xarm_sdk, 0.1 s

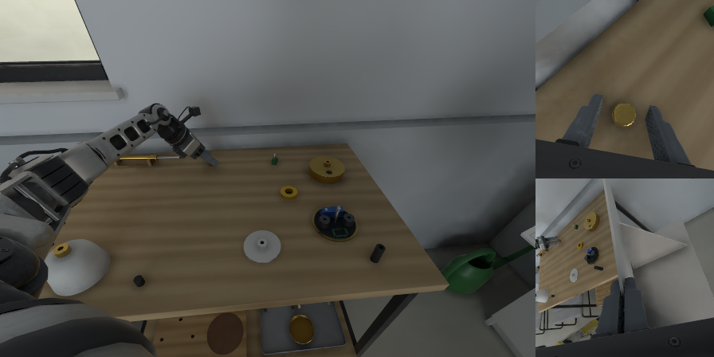R 481 -454 1151, 34 68 -65, 50 -72 -49, 3. L 546 525 828, 54 -24 -81, -40 -91 0, 50. Base. Head 31 39. Camera 114 44 1241, 67 40 -63, 52 -86 0
right.set_servo_cartesian([480.9, -454.0, 1151.4, -142.9, -35.7, 10.9])
right.set_gripper_position(21)
left.set_servo_cartesian([545.8, 525.3, 828.4, 179.7, -36.0, -23.6])
left.set_gripper_position(388)
base.move(0.0, 0.0, 0.0)
head.move(31.0, 39.0)

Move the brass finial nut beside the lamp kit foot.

right.set_servo_cartesian([480.2, -454.2, 1152.1, -142.7, -35.6, 10.7])
right.set_gripper_position(0)
left.set_servo_cartesian([545.9, 525.2, 829.5, 180.0, -35.6, -23.8])
left.set_gripper_position(117)
